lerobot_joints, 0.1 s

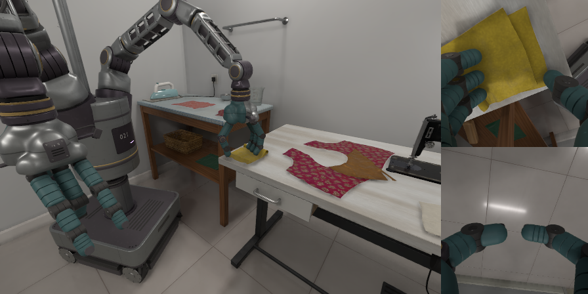R joints 22 24 -19 114 -16 30 -10, 477 -567 181, 0 -1 -100, 96 -28 0, 20, tips 0 -26 208, 37 164 206, 0 23 211, -37 164 206. L joints -17 62 -8 75 -17 48 59, 798 13 133, 1 1 -100, -82 -57 -2, 99, tips 0 63 232, 37 -63 235, 0 -63 235, -37 -63 235. Torso joints 44. Camera 943 -834 514, -25 88 -39, 96 27 -2
{"right_j1.pos": 22.3, "right_j2.pos": 24.2, "right_j3.pos": -18.7, "right_j4.pos": 114.1, "right_j5.pos": -16.2, "right_j6.pos": 30.5, "right_j7.pos": -9.5, "right_grip.pos": 10, "right_thumb_x.pos": 0.0, "right_thumb_y.pos": -25.8, "right_thumb_z.pos": 208.2, "right_index_x.pos": 36.8, "right_index_y.pos": 163.9, "right_index_z.pos": 206.1, "right_middle_x.pos": 0.0, "right_middle_y.pos": 22.9, "right_middle_z.pos": 210.9, "right_ring_x.pos": -36.8, "right_ring_y.pos": 164.2, "right_ring_z.pos": 206.3, "left_j1.pos": -16.7, "left_j2.pos": 62.3, "left_j3.pos": -8.4, "left_j4.pos": 75.0, "left_j5.pos": -17.4, "left_j6.pos": 47.8, "left_j7.pos": 59.3, "left_grip.pos": 49, "left_thumb_x.pos": 0.0, "left_thumb_y.pos": 63.4, "left_thumb_z.pos": 231.7, "left_index_x.pos": 36.8, "left_index_y.pos": -63.4, "left_index_z.pos": 234.8, "left_middle_x.pos": 0.0, "left_middle_y.pos": -63.5, "left_middle_z.pos": 234.8, "left_ring_x.pos": -36.8, "left_ring_y.pos": -63.2, "left_ring_z.pos": 234.7, "t1.pos": 43.9}

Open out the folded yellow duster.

{"right_j1.pos": 22.3, "right_j2.pos": 24.2, "right_j3.pos": -18.7, "right_j4.pos": 114.1, "right_j5.pos": -16.2, "right_j6.pos": 30.5, "right_j7.pos": -9.5, "right_grip.pos": 10, "right_thumb_x.pos": 0.0, "right_thumb_y.pos": -25.7, "right_thumb_z.pos": 208.3, "right_index_x.pos": 36.9, "right_index_y.pos": 164.8, "right_index_z.pos": 206.1, "right_middle_x.pos": 0.0, "right_middle_y.pos": 23.2, "right_middle_z.pos": 211.0, "right_ring_x.pos": -36.9, "right_ring_y.pos": 164.5, "right_ring_z.pos": 205.9, "left_j1.pos": -16.4, "left_j2.pos": 62.6, "left_j3.pos": -8.2, "left_j4.pos": 74.7, "left_j5.pos": -17.2, "left_j6.pos": 48.0, "left_j7.pos": 59.0, "left_grip.pos": 53, "left_thumb_x.pos": 0.0, "left_thumb_y.pos": 67.6, "left_thumb_z.pos": 232.2, "left_index_x.pos": 36.9, "left_index_y.pos": -67.0, "left_index_z.pos": 234.7, "left_middle_x.pos": 0.0, "left_middle_y.pos": -67.8, "left_middle_z.pos": 234.7, "left_ring_x.pos": -36.9, "left_ring_y.pos": -67.6, "left_ring_z.pos": 234.6, "t1.pos": 43.8}
